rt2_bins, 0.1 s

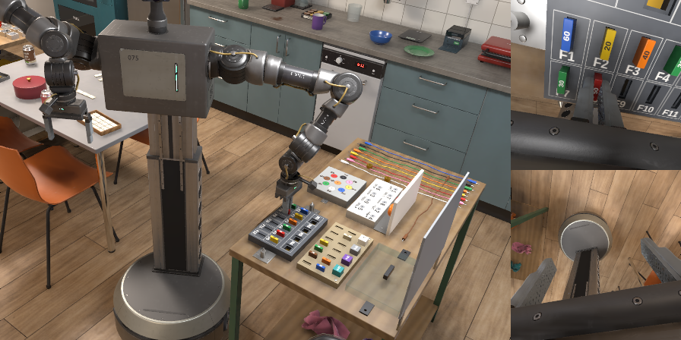R 376 -204 354, 0 0 -100, 0 -100 0, 110. L 194 480 22, 0 1 -100, 86 -50 0, 8. Base. Camera 1693 430 1169, -83 -4 -55, -9 99 6

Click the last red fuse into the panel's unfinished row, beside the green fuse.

0 128 128 128 128 128 128 0 128 128 128 128 128 128 255 128 128 128
